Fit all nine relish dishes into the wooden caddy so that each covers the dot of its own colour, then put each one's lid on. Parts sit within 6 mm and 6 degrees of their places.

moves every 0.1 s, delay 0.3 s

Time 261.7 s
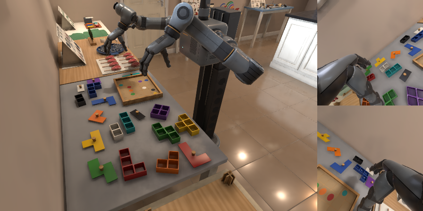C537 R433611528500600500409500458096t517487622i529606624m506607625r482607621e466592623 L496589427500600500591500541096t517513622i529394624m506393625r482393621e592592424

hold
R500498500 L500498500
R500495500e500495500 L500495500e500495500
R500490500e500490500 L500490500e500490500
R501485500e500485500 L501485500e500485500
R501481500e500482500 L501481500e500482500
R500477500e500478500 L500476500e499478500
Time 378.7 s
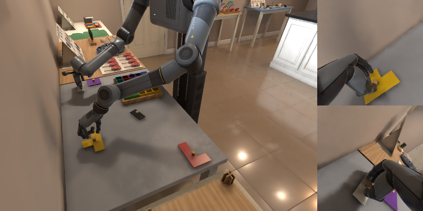C537 R366667517501600501447500585026t516526623i525568625m506568625r487540567e445594552 L422658400499600501589500545031t517477623i526429625m506429625r487460567e528578420

Rt500505500i500495500m500495500
hold
Rt500505500i499495500m500495500
Rt500504500i499494500m500495500
Rt500503500i499495500m500495500
Rt500503500i499494500m500495500
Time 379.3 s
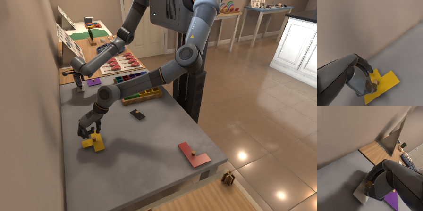C537 R366667517501600501447500585019t516529623i525565625m506564625r487540567e445594552 L422658400499600501589500545031t517477623i526429625m506429625r487460567e528577420

Rt500499500i500497500m500494500
Rt501503499i500498499m500498499
Rt501510497i500496498m500497498r500500498
Rt502516495i500494497m500496497r500500497
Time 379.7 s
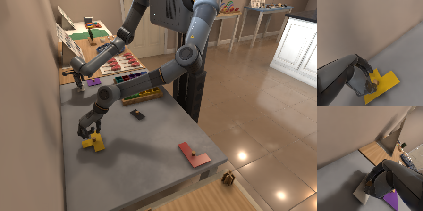C537 R366667517501600501447500585011t516532624i525559625m506559625r487540567e445594552 L422658400499600501589500545031t517477623i526429625m506429625r487460567e528577420

R501497500t501516495i499493497m500494497r500500497
R501492500i499492498r500500497
R500485500t501512496m500494497r500500497
R500478500i499492497r500500497
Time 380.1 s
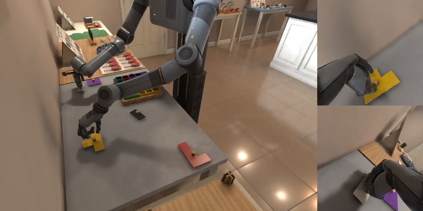C537 R366667517501600501447500585007t517534623i524558624m506557624r487540565e445594552 L422658400499600501589500545031t517477623i526429625m506429625r487460567e528578420

R503472500500498500500r500500497
R509466500500496500500e504502518
R519465499500492500500r500501497
R532469498501486500500
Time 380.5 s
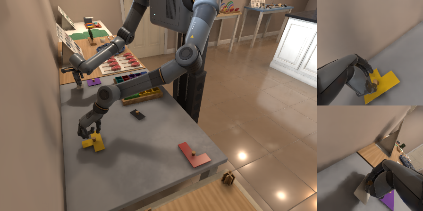C537 R367661516501600501447500585006t516535623i524557625m506557624r487540561e446594553 L422658400499600501589500545031t517477623i526429625m506429625r487460567e528577420

R545478498501481500500
R555489497501477500500r500501499
R560496497501474500500e531501544
R562500496500473500500e529495545
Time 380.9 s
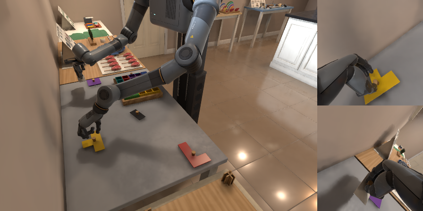C537 R377645516500600501434499575005t516535622i524557624m506557624r487541558e454597567 L422658400499600501589500545031t517477623i526429625m506429625r487460567e528577420

R562502496500473500500e526491543
R562502497500473500500
R561502497500473499500
R561501496500473499500
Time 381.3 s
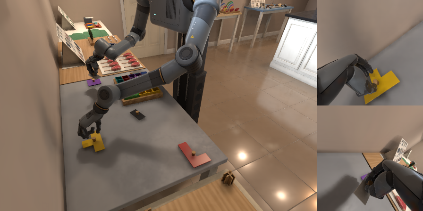C537 R399643515499600502413498549005t516535622i524557624m506557624r487542557e463597582 L422658400499600501589500545031t517477623i526429625m506429625r487460567e528577420

R562501496500473500500e509480532
R562502497500473500500e504479529
R561502498500474499500e503480524
R560502497500474499500e502482520
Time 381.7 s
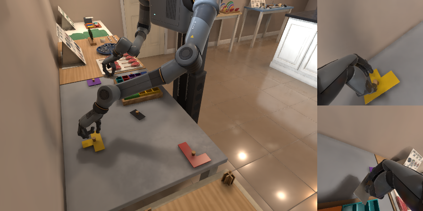C537 R428643514498600501400498507005t516535622i524557624m506557624r487542557e473588602 L422658400499600501589500545031t517477623i526429625m506429625r487460567e528577420

R557504497500475499500e500485515
R551506498499478500500e499489511
R539509498499482500500
R526512499500488499500
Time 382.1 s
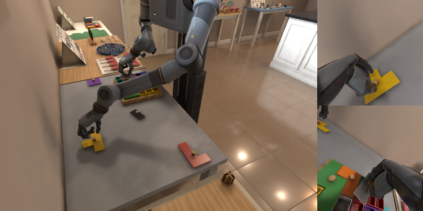C537 R451643513497600501404497473005t516535622i524557624m506557624r487542557e474582609 L422657400499600501589500545031t517477623i526429625m506429625r487460567e528577420

R514510499500494499500
R505506499
R501503500
hold
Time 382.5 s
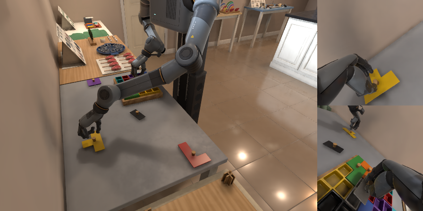C537 R468646512497600500414497448005t516535622i524557624m506557624r487542557e474579612 L422658400499600501589500545031t517477623i526429625m506429625r487460567e528577420

hold
R500500500500499500500
hold
hold
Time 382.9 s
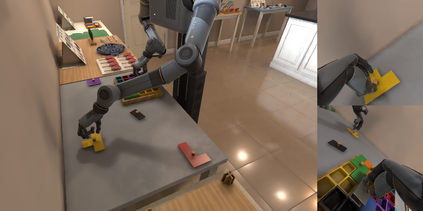C537 R470648512497600499415497447005t516535622i524557624m506557624r487542557e474580612 L422658400499600501589500545031t517477623i526429625m506429625r487460567e528577420

R500501501499499500500 L501504500500499500500t500499500i500501500m500501500
R500502502498498501500 L502508500t500494499i500503499m500503499r500499499
R500505502499498501500 L502511501t500499500i500501500m500501500r500499500
R500509502 L501512501t500494499i500503500m500503499r500500499
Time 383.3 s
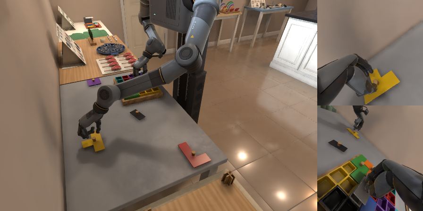C537 R470648512497600499416497446005t516535622i524557624m506557624r487542557e473579612 L422658400499600501589500545031t517477623i526429625m506429625r487460567e528577420

R500510500 L500512501t500501501i500500501m500501501r500500501
R500509500 L500511499t500498500i500501500m500502500
R500508500 L500508500t500502501m500500501
R500508500 L500504500
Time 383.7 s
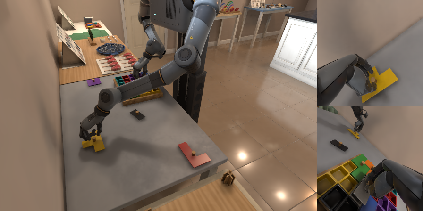C537 R470650513496600498417496444005t516535622i524557624m506557624r487542557e473579612 L423662400499600501589500545026t517473623i526431624m506431624r487459566e527579423

R500506500 Lt500502500m500499500
R500505500
L500500500
hold
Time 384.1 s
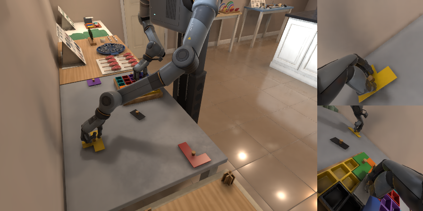C537 R470654513496600498417496444005t516535622i524557624m506557624r487542557e473580611 L423666400499600501589500546025t517474624i525432624m506432625r487460567e525580424

hold
Rt501509497i500494498m500496498r500501500 Lt500497500i500502500m500503500
Rt500503499i500498499m500499499 Lt500495500i500504500m500505500
Rt500499500i500501500m500501500r500499500 Li500504500m500505500
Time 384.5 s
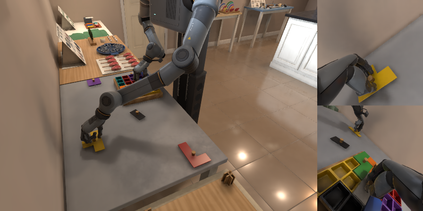C537 R470655512497600498417496444005t516535622i524557624m506557624r487542557e473580611 L423666400499600501589500545026t517475623i525432624m506432625r487460567e525580425

Rt500499500i500501500m500501500r500499500 Lt500496500i500504500m500505500
Rt500498500i500502500m500502500 Lt500496500i500504500m500505500
Rt500498500i500502500m500502500 Lt500496500i500504500m500505500
Rt500494500i501507500m500508500r500500502 Lt500496500i500505500m500506500
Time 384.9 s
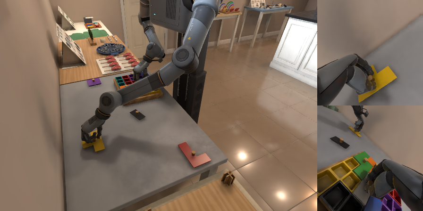C537 R470655512497600498417496444008t516534623i525559624m506558624r487542557e473580611 L423666400499600501589500545017t517470623i525436624m506437625r487460567e525580425

Rt500488501i501510500m500512500r500499505 Lt500501500i500505500m500500499
Rt500486501m500509501r500499505 Lt500497499i500501500m500502499
Rt501488501r500499506 Lt501490497i500502499m500505498r500500498
R501501500t501491500r500500505 Lt501484495i500505498m500508497r500500497
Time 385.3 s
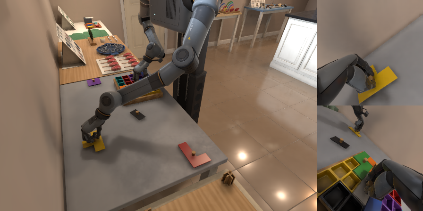C537 R470655512497600498417496444017t516530623i525564624m506563624r487542558e473580611 L423666400499600501589500545011t517468624i525440625m506441626r487460567e525580425

Ri500501500r500500504 Lt501484495i499507497m500508496
Rt500496500 L500499500i499507497m500508496r500500497
R500497501t500498501 L500494500r500500497
R500492501t500500501 L500488500r500500497
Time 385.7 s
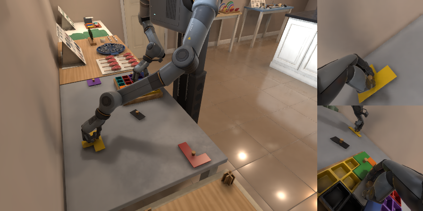C537 R470655512497600498417496444036t517518623i526570624m506570625r487540565e473580611 L423666400499600501589500546007t517465623i525441625m506442625r487459565e525580425

R500485500t500504500e496496503 L500481500r500500497e508493489
R500481501500501500500t500507500 L501475501e510491486
R496482509500509500500 L504468507500503500500r500499497e516489483
R492486518500518499500 L509464515500507501500e522487480
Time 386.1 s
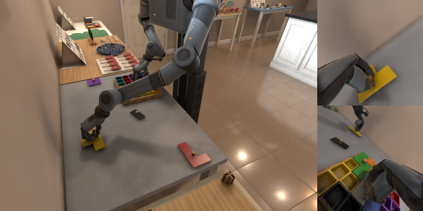C537 R470652513497600498417496444037t517517624i526571624m506570625r487540567e473579612 L423661400499600501589500546006t517465623i525442624m506442624r487459561e527579422

R490491524500525500500 L518467528500513501500
R489495528500528500500 L527475541500520500500r500499498
R488497530501530500500 L532487550500525499500
R487499530501530500500e523497502 L533496554500526499500
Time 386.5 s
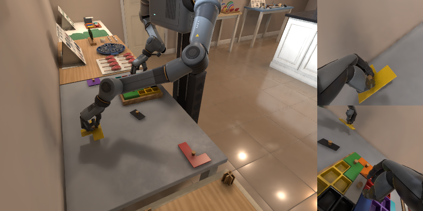C537 R467646518497600498408497460032t517522624i526571624m506570625r487540567e475577614 L425648404498600501592502539006t517465623i525442624m506442624r487459558e534575416

R486500529501530500500e521499500 L534500555501527500500
R486500529500530499500 L534502556501528500500
R486500530500530499500 L534502556501527500500e511485491
R486500530501531500500 L534501555501527499500e506486492
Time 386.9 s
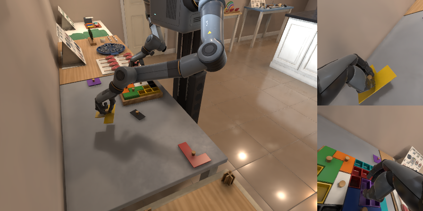C537 R461645532498600500400498509032t517523624i526571624m506570625r487540567e487574617 L440643429498600500600502499005t517464623i525442624m506442624r486458556e549569409

R487501530501531500500 L534501555500527499500e502487493
R487503530500530500500 L534501556501527500500
R486506530500530500500 L534501555501528500500
R486511530500530499500 L534501555501528499500
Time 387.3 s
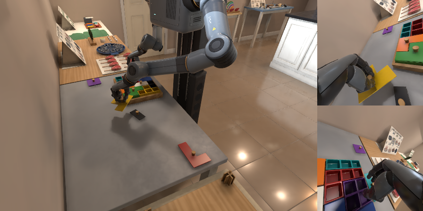C537 R456645543499600501411499547032t517523624i526571624m506570625r487540567e495574616 L453643450498600501594502465005t517464623i525442624m506442624r486458556e553565407

R487517527500527499500e513511486 L534501555501527499500
R489522523501523500500e507513486 L533501555501527500500
R492524515500516500500e503511488 L531503550501525500500
R496521508500509500500 L527504544501522500500
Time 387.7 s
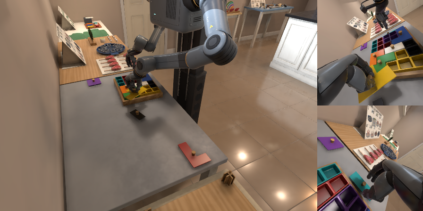C537 R449650557501600500444500583032t517523624i526571624m506570625r487540567e506576611 L469643476498600502569503428005t517464623i525442624m506442624r486458556e549561405

R499513503 L520507532501516500500
R500505501 L513508520501510499500
R500501500 L507507510500505499500
hold
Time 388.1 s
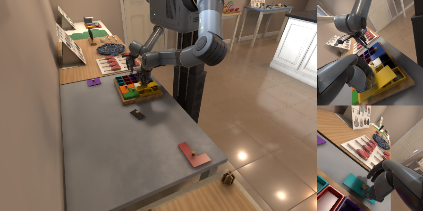C537 R447658562501600500458500591032t517523624i526571624m506570625r487540567e506579608 L480645494498600503545504411005t517464623i525442624m506442624r486458556e543563406

R500500499 L500501500
hold
R500500500 L500500500
hold
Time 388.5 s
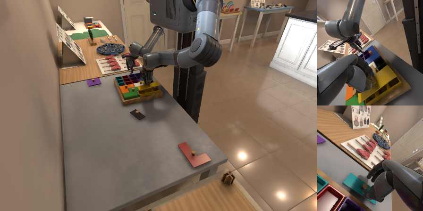C537 R447659562501600501457500590032t517523624i526571624m506570625r487540567e506580607 L482647497499600503539504408005t517464623i525442624m506442624r486458556e539564408

hold
R500504500t500501500m500499500 L502501499500502501500
R500508500t500506499i500498500m500497499r500500499 L503503499500504502500
R500510500t500502500i500499500m500498500r500499500 L502507499
R500511500t500503499i500499500m500498499r500499500 L500509499
R500511500t500508498i500496499m500496499r500500498 L500510500
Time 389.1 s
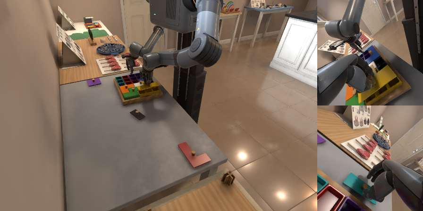C537 R447659562501600501457500590031t517523624i526571624m506570625r487540567e506580607 L482647497499600504538504408005t517464623i525442624m506442624r486458556e539564407

R500510500t500501500i500500501m500499500r500501500 L500509500
R500507500t500503500i500498500m500498500r500501499 L500508500
R500504500t500495502i500500501m500502501r500500502 L500508500
Rt500496501r500500501 L500506500
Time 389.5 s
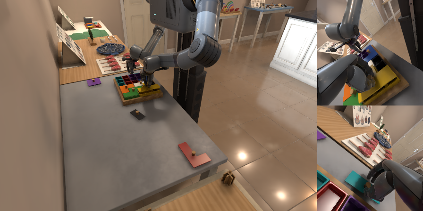C537 R447665562501600501457500590020t517530622i525568624m506566624r487540565e505582605 L483651497497600504536504407005t517464623i525442624m506442624r486458556e539566408

L500505500
hold
hold
hold
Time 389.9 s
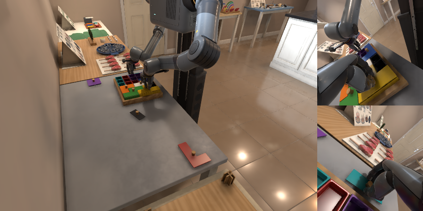C537 R447666562501600501457500590025t517526624i525568625m506567625r487540567e505582605 L483654497497600504536504407005t517464623i525442624m506442624r486458556e539567409

Rt500506500i499493500m500495500 Lt501494498i500503499m500504499
Lt500501500i500501500m500501500
Rt500506500i499492499m500495500 Li500499500m500499500
Rt500505500i499492499m500495500 Lt500501500i500498500m500498500
Rt500505500m500495500 Lt500501500i500497500m500497500
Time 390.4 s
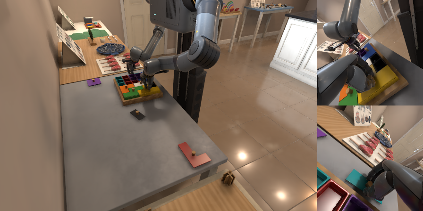C537 R447666562501600501457500590018t517529624i525563625m506564625r487540567e505582605 L483655497497600504536504407007t517465623i525442624m506442624r486458556e539567409

Rt500500499i500499500m500494500 Lt500503500i500497500m500497500
Rm500494500 Lt500510500i501491500m500489499r500501504
Rt500506499i500496499m500499499 Lt500513501m500490500r500502506
Rt501514497i499493498m500498498r500500498 Lt500513501i501493501r500502507
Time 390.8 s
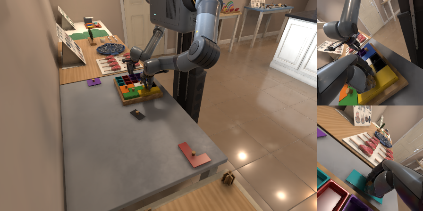C537 R447666562501600501457500590010t517532624i524558625m506559625r487540567e505582605 L483655497497600504536504407010t517466623i525439624m506440624r486458556e539567409

Rt501515496m500497497r500500497 Lt500510501r500501506
Rm500495497r500500497 Lt499508500r500500504
Rt502511497i499493498r500500497
R500497500r500500497 L500499499t499503500r500500501
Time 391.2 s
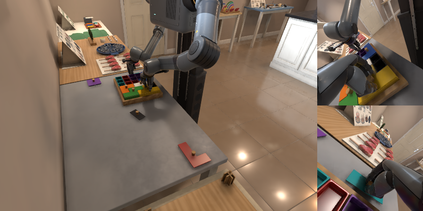C537 R447666562501600501457500590007t516534624i524557625m506558625r487541565e505582605 L483655497497600504536504407031t517478623i526430624m506430624r487460563e539567409

R500492500r500500497 L500494500t500496500r500500501
R501485500e501495506 L500488500t500494500
R500478500r500500497 L500482500
R499472497500496499500 L498481493500496500500t500497500
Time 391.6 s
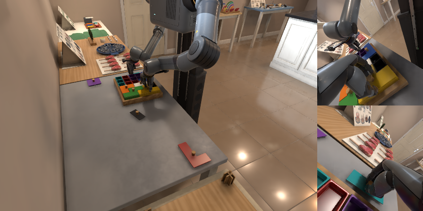C537 R447665562501600501457500590006t517535623i524557625m506558624r487541561e505582605 L483654497497600504536504407038t516484623i526429625m506429624r487460566e539567409

R497466490500489500500 L494484478500488500500
R495466483500481500500t501512496i499492497m500494498r500501498e487490515 L490490464500480500500
R493473477500475500500t502514495i499491496m500493497e478492516 L488495455500475499500
R491481474501471501500t502515495r500501499e474494514 L487497451500473499500
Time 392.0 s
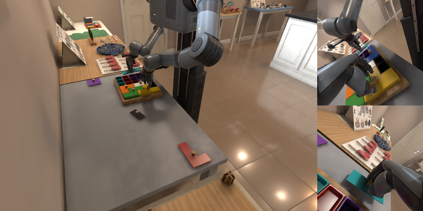C537 R447655561501600500453500588006t517535623i524557625m506558624r487541558e506579608 L482647495497600503540504408032t517478623i526429625m506429624r487460567e540564407

R490488473500470501500r500502499e472494512 L486499450499473499500
R490494473500470500500e470494510 L486502450499473500500
R490498473500470500500r500501500e469494509 L486506450499472500500
R491499474500470501500e469493508 L487513454500474499500
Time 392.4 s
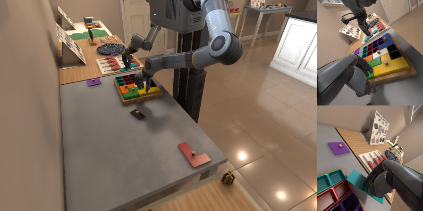C537 R443644551500600501424499564005t517535623i524556625m506558624r487542557e498576614 L477645475498600503571503429032t517478623i526429625m506429624r487460567e556562405

R491500474499470501500e469492507 L489521462500479499500
R490501473499470500500e468492505 L492524474499485500500
R490502473499470500500e468491503 L495523486499492500500
R491503475499472500500e469491501 L498517495500497500500
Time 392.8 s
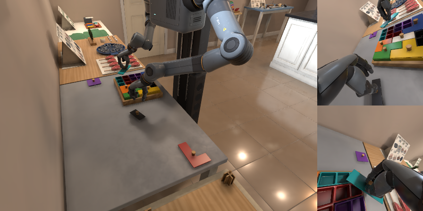C537 R439643538498600501402498519005t517535623i524556624m506557624r486543556e482573618 L471650453499600502593501464032t517478623i526429625m506429624r487460567e568565410

R492505478499474500500e471491500 L499509499500499500500
R493507482499479500500
R495509487499485500500 L500501501
R497508492499491500500
